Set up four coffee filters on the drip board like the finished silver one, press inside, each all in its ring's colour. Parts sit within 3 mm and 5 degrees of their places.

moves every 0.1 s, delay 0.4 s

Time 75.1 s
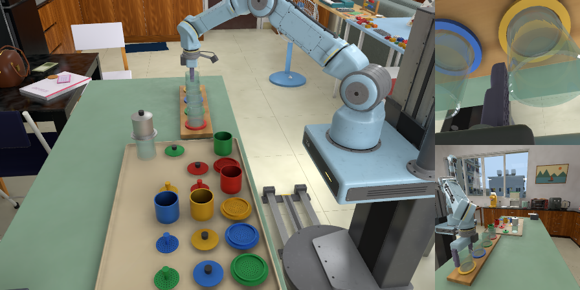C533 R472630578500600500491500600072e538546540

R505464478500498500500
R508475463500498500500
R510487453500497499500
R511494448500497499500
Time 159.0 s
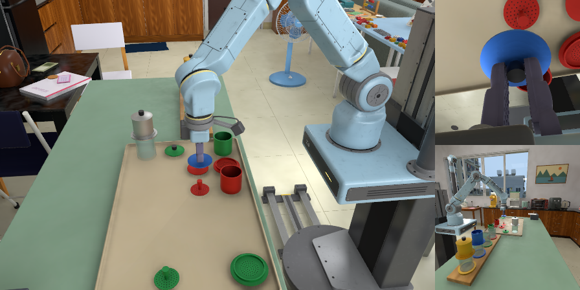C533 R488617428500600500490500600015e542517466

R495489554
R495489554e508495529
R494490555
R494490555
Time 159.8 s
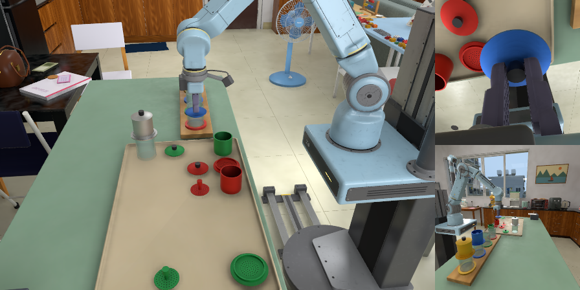C533 R484608472500600500490500600015e549511488

R496491554
R495492554
R495493555
R495494554
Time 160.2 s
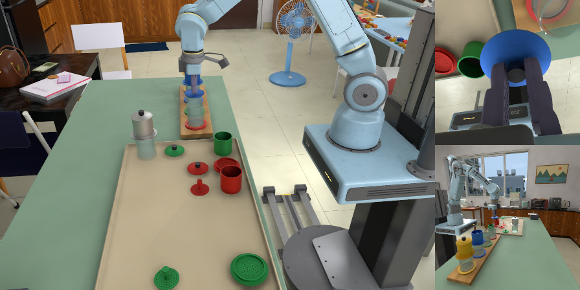C533 R481604496500600500490500599015e551511498

R495494555
R495496555e496513527
R495497554e495516528
R495500552
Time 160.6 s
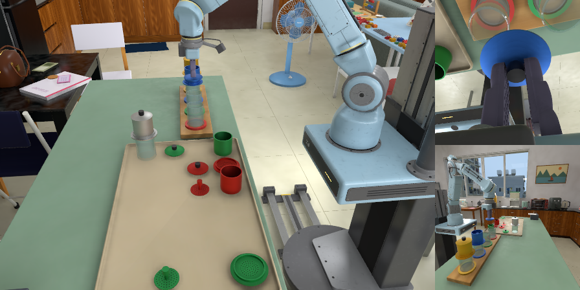C533 R479600520500600500490500599015e551513508

R495504549
R497509538
R498513522
R498511510
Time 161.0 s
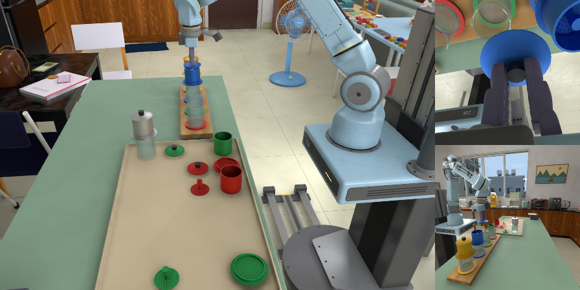C533 R476599546500600500490500599015e549520522

R499505503
hold
hold
R500504500
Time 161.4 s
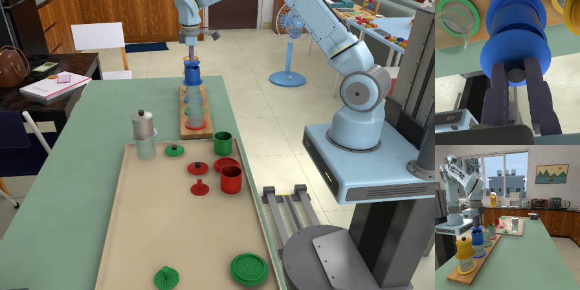C533 R474603558500600500490500599015e546526527

R501507500
R501509500
R500508500
R500505500
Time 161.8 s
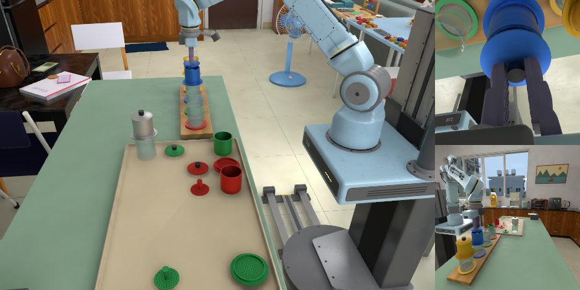C533 R474604558500600500490500599015e546526528

R500502500
hold
hold
R500501500500500500540
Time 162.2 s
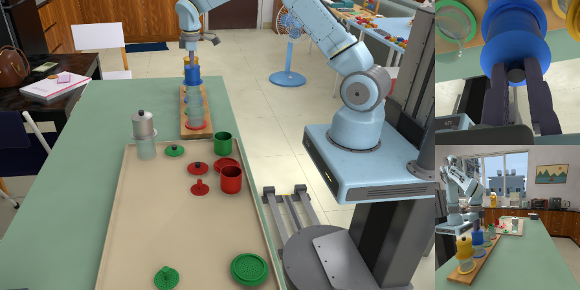C533 R474607558500600500490500600015e545527529

R500501500500500500540
R500501500500500500540
R500500500500500500540
R500499500500500500536
hold
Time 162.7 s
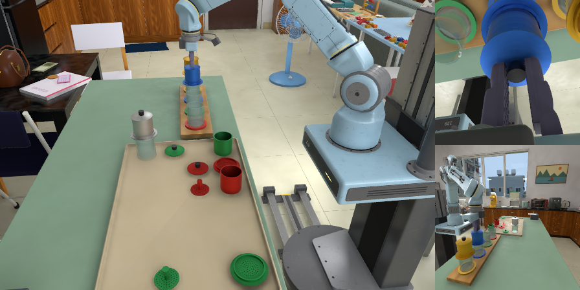C533 R475608558500600500490500599023e545528529

hold
hold
R500495499
R500487497
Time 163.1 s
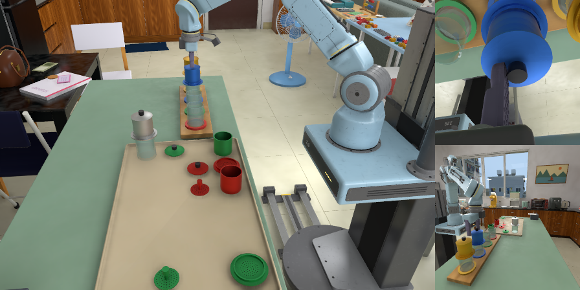C533 R475607558500600500490500600071e545528529

R502482488
R505483474
R508489461
R509495452
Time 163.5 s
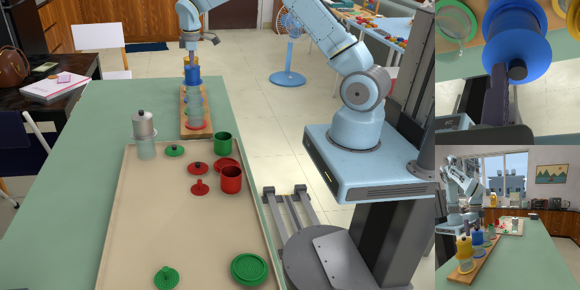C533 R475606558500600500490500600072e546527528

R510499448
R510502447
R510503446
R510504446e508487479
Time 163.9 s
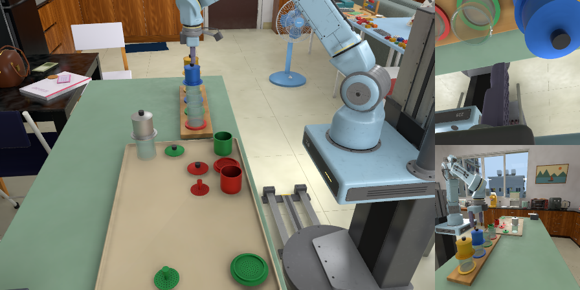C533 R477600545500600500490500600072e549520522

R511506447
R511506448
R510506446
R510507447
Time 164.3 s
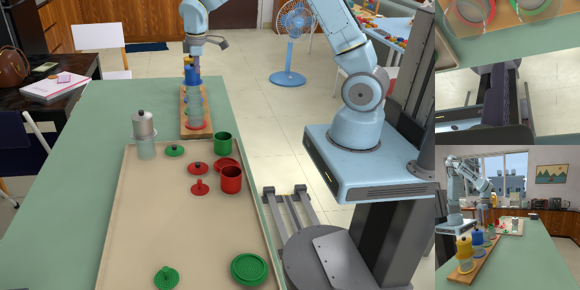C533 R482601522500600500490500600072e553512511

R510508447
R510508446
R510508447
R511508448
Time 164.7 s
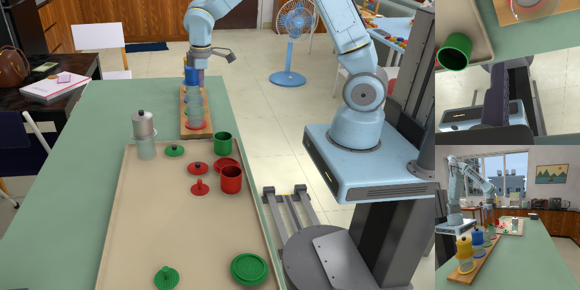C533 R487603499500600500490500600072e556508501

R510508448
R510508446
R510509446
R511509448e493505479
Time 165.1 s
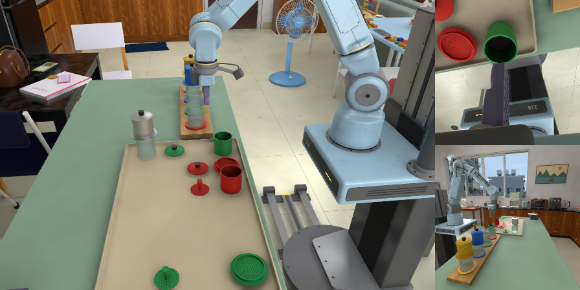C533 R493607473500600501490499600072e555506489

R511509447e492506478
R510509448
R510509446
R510510447
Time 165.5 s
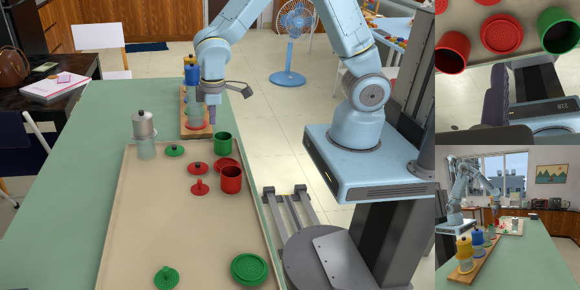C533 R497611452500600501490499600072e554507481

R510510448
R510510448
R510510447
R510511448
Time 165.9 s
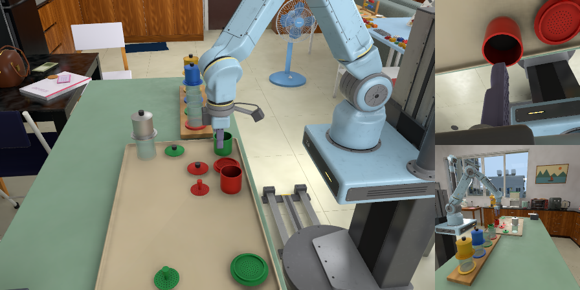C533 R502615429500600501490499600072e550510470

R511512448
R511512447
R510513448
R510513449e495523467
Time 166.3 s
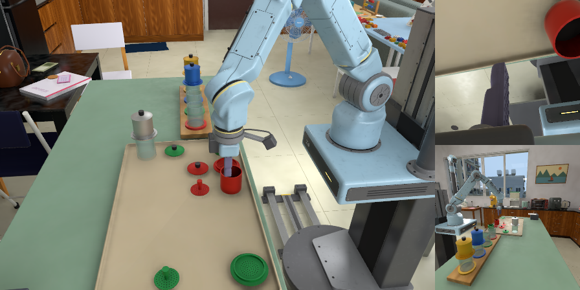C533 R507620403500600501490499600072e547517452

R510515448
R510516448
R510518451
R509520457
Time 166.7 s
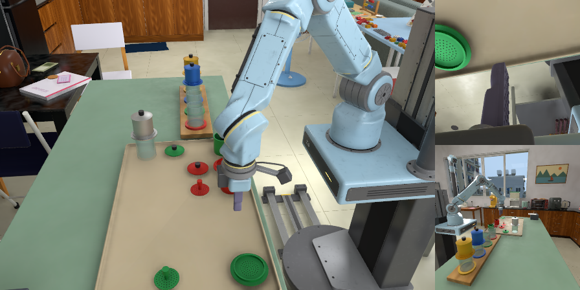C533 R511625383500600501490499600072e546523441

R506521468
R504520480
R501513492
R500505498
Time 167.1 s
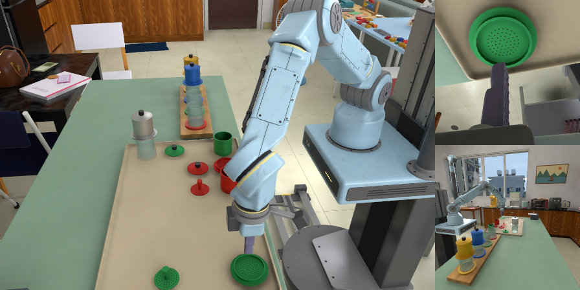C533 R516632362500600501490499599072e545536425

hold
hold
hold
R500508500
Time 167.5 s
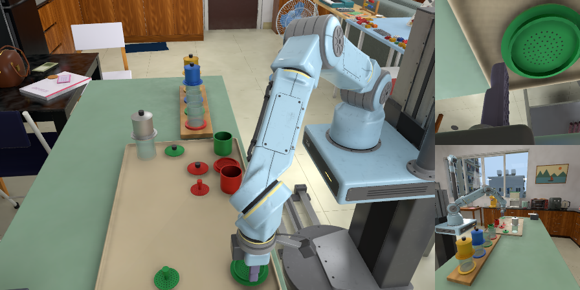C533 R517639354500600501490499599072e546544417

R500514500
R500512500
R500505501
hold
hold
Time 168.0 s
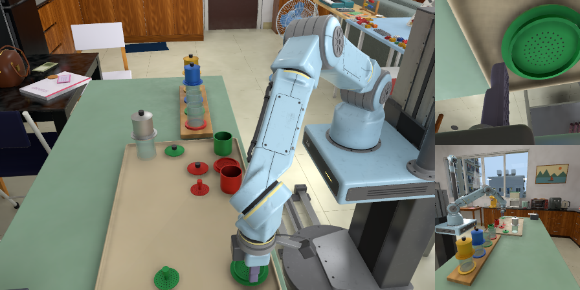C533 R518642354500600501490499600072e545546416

hold
R500500500500500500460
R500500500500500500460
R500500500500500500460
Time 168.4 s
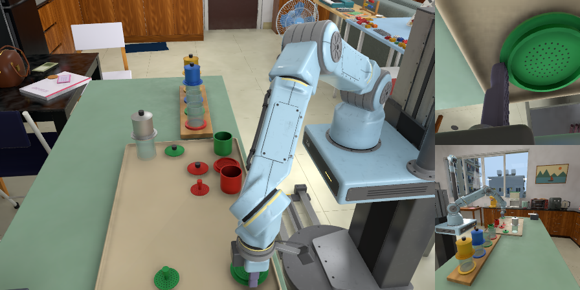C533 R517644354500600501490499600072e545547416

R500500499500500500490
R500500500500500500490
R500500500500500500490
R500495502
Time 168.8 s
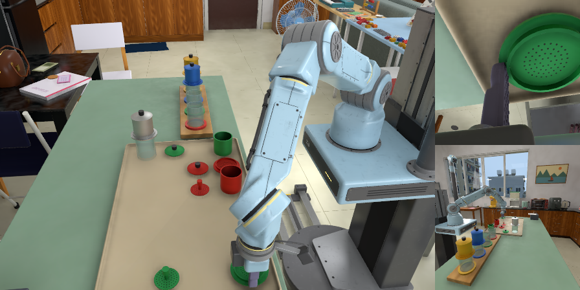C533 R517644354500600501490499600065e545547416

R499486504
R497479514
R494477529
R491479541
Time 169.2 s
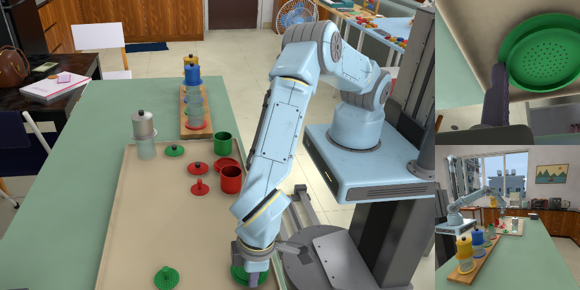C533 R517644354500600501490499600064e545547416

R489481548e494472537
R489484551
R489486551
R489487552
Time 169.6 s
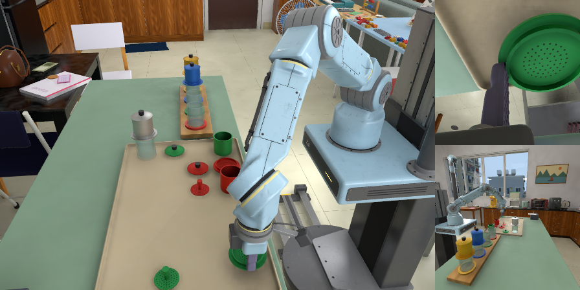C533 R516636361500600501490499600064e545539422

R489489552
R489490552
R489490554
R489491554
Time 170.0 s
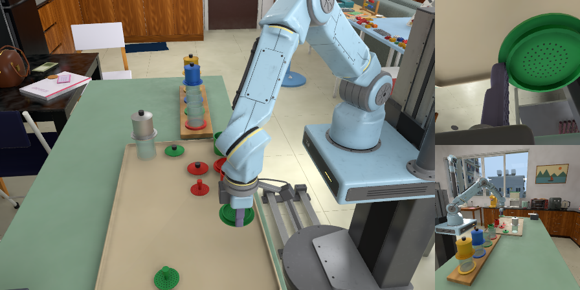C533 R511629383500600501490499600064e544527438

R488492554
R488492553
R488492553
R489492553
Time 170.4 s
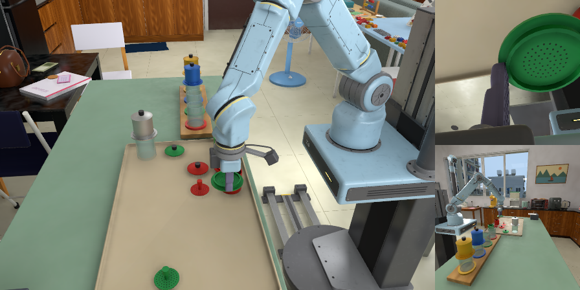C533 R506624406500600501490499600064e545519453

R489492554e504493533
R489493553
R488493553
R488493553
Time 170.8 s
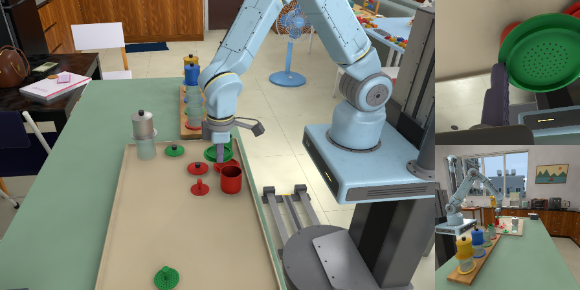C533 R500620432500600500490500600064e547512470

R489494553
R489495553
R489494553
R489495553
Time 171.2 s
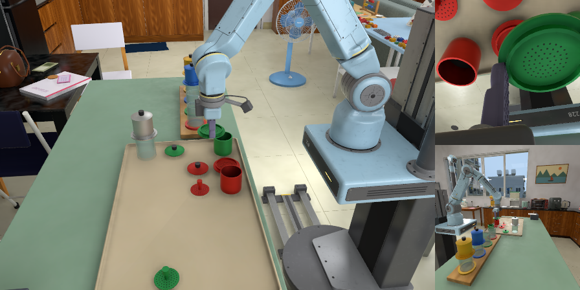C533 R495617452500600500490500600064e548511481

R488495554
R488497553
R489498553
R489499553e498509528
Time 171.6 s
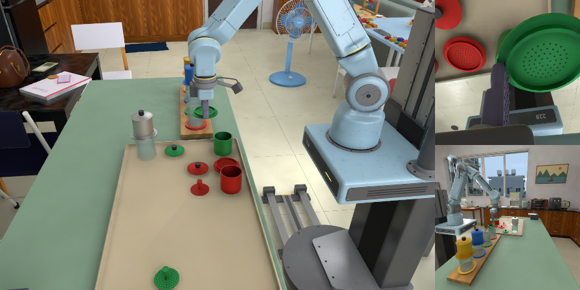C533 R490615476500600500490500599064e550510492

R488499554
R489503552
R490507547
R492511537
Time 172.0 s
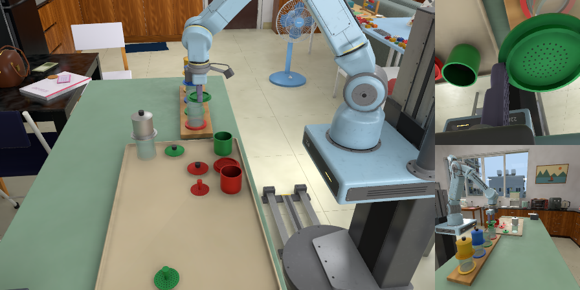C533 R485613499500600500490500600064e550512502

R495515522
R498513509
hold
R500501501
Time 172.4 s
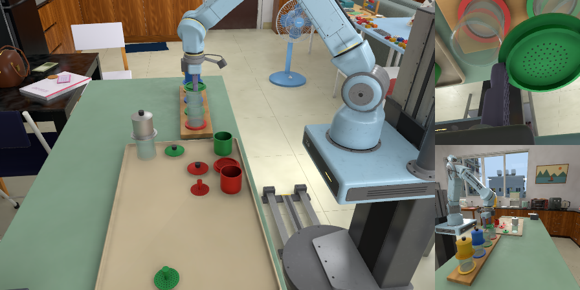C533 R479614521500600500490500600064e547518514

hold
R500500500
R500501500
R500505500
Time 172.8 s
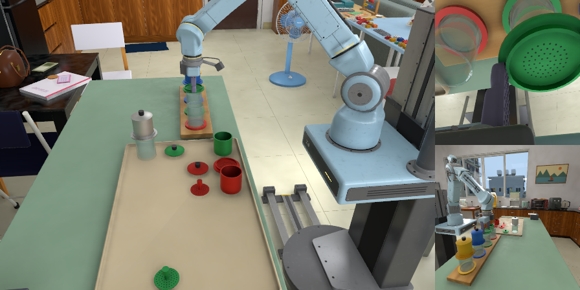C533 R478619527500600500490500600064e545521518

R500508500
R500510499
R500508500
R500504500
hold
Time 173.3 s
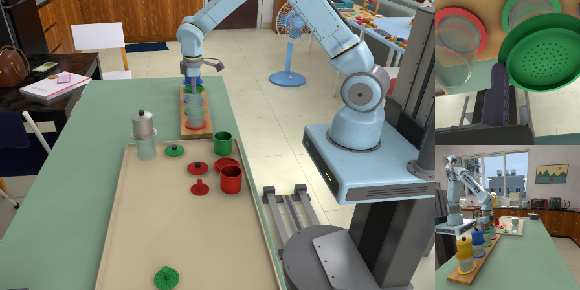C533 R478620527500600500490500600064e544522518

hold
R500501500500500500510
hold
hold
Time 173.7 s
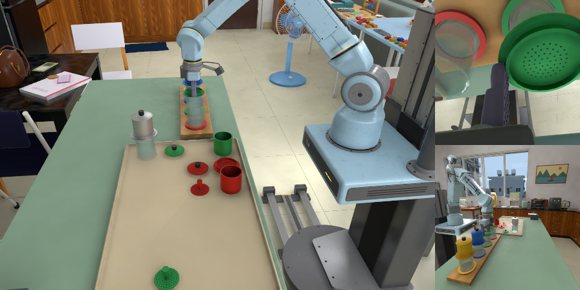C533 R478623527500600500490500600064e543523518

hold
R500495499
R501486497
R505480488
R510480476
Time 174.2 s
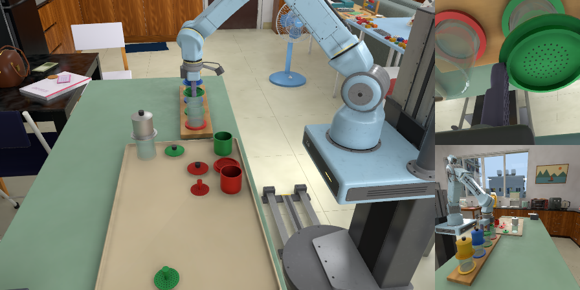C533 R478623527500600500490500600072e543523518

R515485464
R518493455
R520501452
R520506451
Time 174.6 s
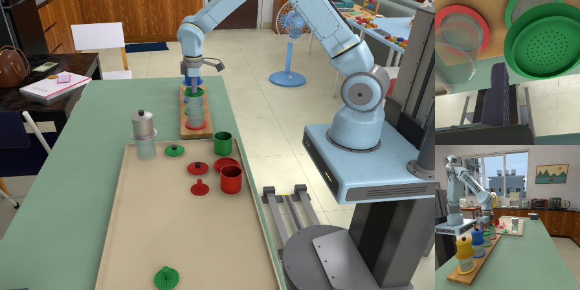C533 R479618525500600500490500600072e546520516

R520508451e505491480
R520509451e503493481
R520511451
R520513452
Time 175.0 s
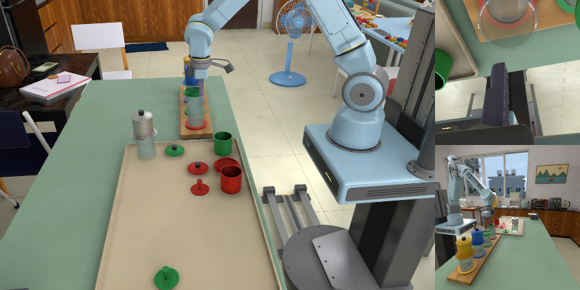C533 R488615504500600501490499600072e552511503

R519515455
R517518459
R513518469
R508518481
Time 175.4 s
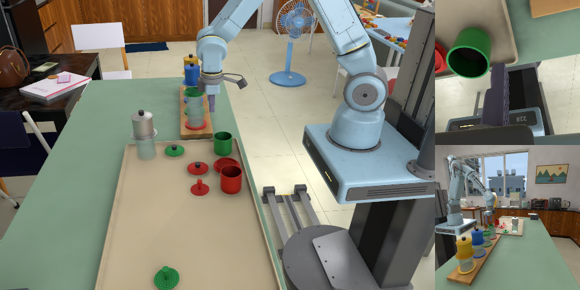C533 R496618486500600501490499600072e552509497

R504513492
hold
hold
hold
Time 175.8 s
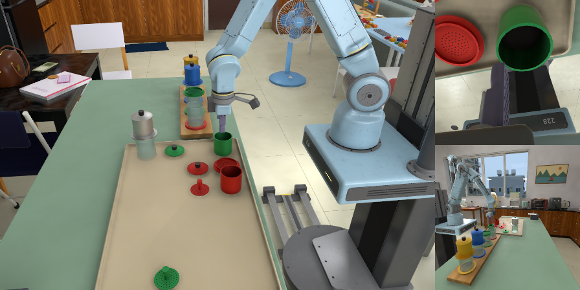C533 R503626468500600501490499600072e550510487

R499509500
R500518500
R500520500
R500516500
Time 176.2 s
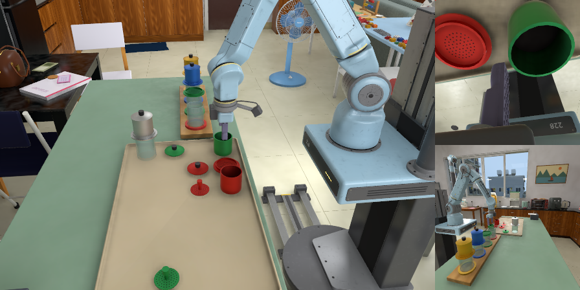C533 R505629466500600501490499600072e548511485

R500509500
hold
hold
hold
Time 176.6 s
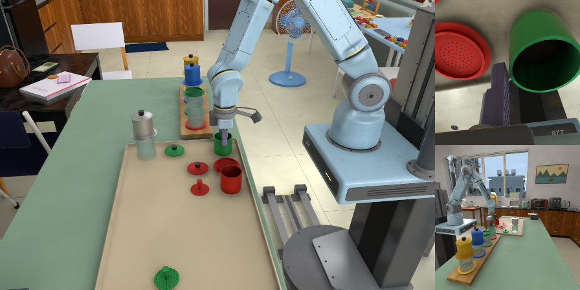C533 R504635466500600501490499600072e543514484

R500500500500500500460
R500500500500500500460
R500500500500500500460
R500500500500500500460
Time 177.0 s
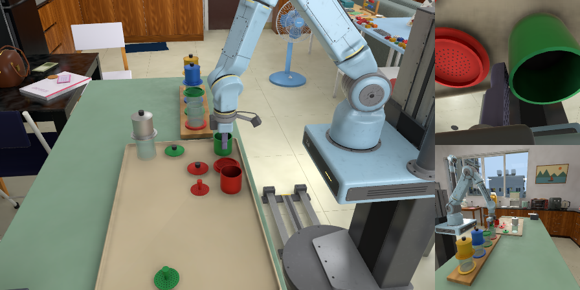C533 R504637466500600501490499600072e542516484

R500500500500500500490
R500500500500500500490
R500498500500500500490
R500490500
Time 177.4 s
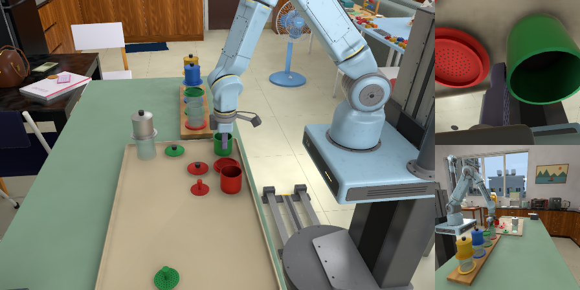C533 R504637466500600501490499600058e542516484

R499481502
R496470510
R492463519
R488463529
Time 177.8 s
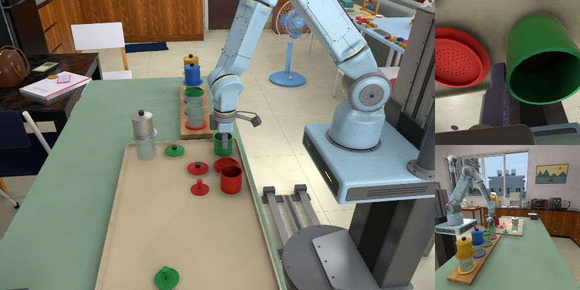C533 R504637466500600501490499600057e542515484

R485468536
R483473541
R483477544
R481481545
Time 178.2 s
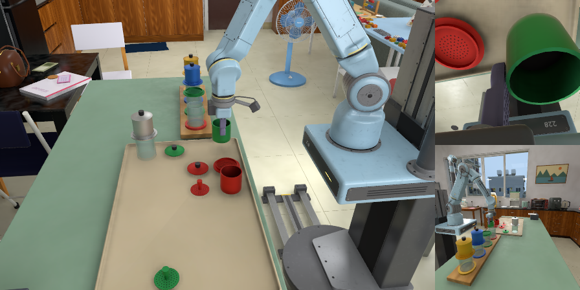C533 R502623472500600501490499600057e552508490

R481484545e500505523
R481485546
R481486548
R480490548
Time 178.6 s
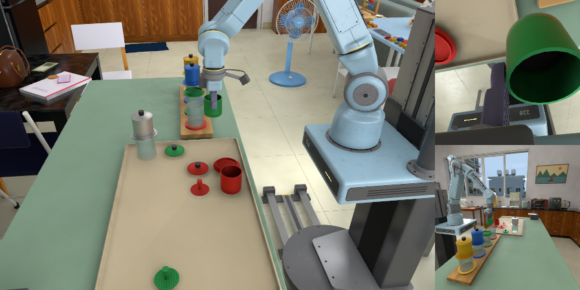C533 R495612488500600500490500600057e556507497

R481495546
R483502541
R486509534
R491515521
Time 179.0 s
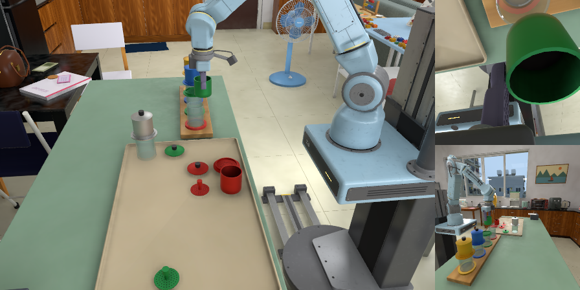C533 R485605511500600500490500600057e554511508

R496516509
R499510502
hold
hold
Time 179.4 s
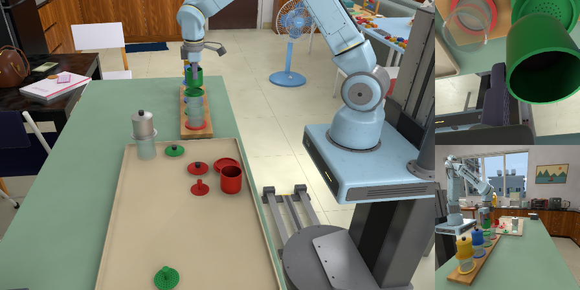C533 R479606526500600500490500600057e550516515

hold
R500503499
R501507499
R501509500
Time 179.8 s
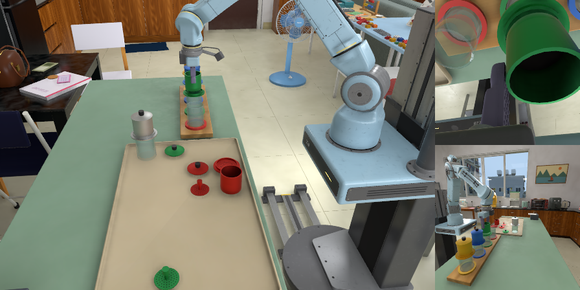C533 R478611528500600500490500600057e548518517

R500508500
R500505500
R500502500
hold
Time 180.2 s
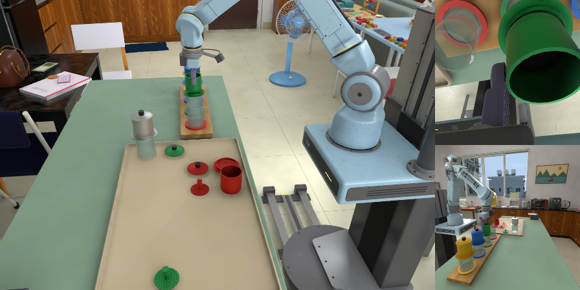C533 R478613528500600500490500600057e547519517

hold
R500501500500500500515
hold
hold
hold
